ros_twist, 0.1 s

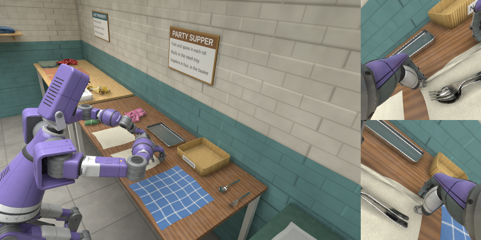R 630 -84 26, 0 0 -100, 100 0 0, 32, tips 15 23 124, 21 70 125, 4 71 125, -12 71 122. L 629 120 36, 0 0 -100, -100 0 0, 0, tips 15 -37 126, 23 -48 125, 8 -48 126, -10 -43 56. Base. Camera -7 -1060 937, 57 68 -46, 79 -61 7

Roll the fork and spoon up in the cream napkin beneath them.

right_twist: {linear: {x: 0.005, y: 0.004, z: -0.022}, angular: {x: 0.00, y: 0.00, z: 0.00}}
right_gripper: {position: 0.032}
right_thumb: {thumb_x: 0.000, thumb_y: 0.000, thumb_z: 0.000}
right_index: {index_x: 0.000, index_y: 0.000, index_z: 0.000}
right_middle: {middle_x: 0.000, middle_y: 0.000, middle_z: 0.000}
right_ring: {ring_x: 0.000, ring_y: 0.000, ring_z: 0.000}
left_twist: {linear: {x: 0.000, y: 0.000, z: 0.000}, angular: {x: 0.00, y: 0.00, z: 0.00}}
left_gripper: {position: 0.001}
left_thumb: {thumb_x: 0.000, thumb_y: 0.000, thumb_z: 0.000}
left_index: {index_x: 0.000, index_y: 0.000, index_z: 0.000}
left_middle: {middle_x: 0.000, middle_y: 0.000, middle_z: 0.000}
left_ring: {ring_x: 0.000, ring_y: 0.000, ring_z: 0.000}
cmd_vel: {linear: {x: 0.000, y: 0.000}, angular: {z: 0.00}}
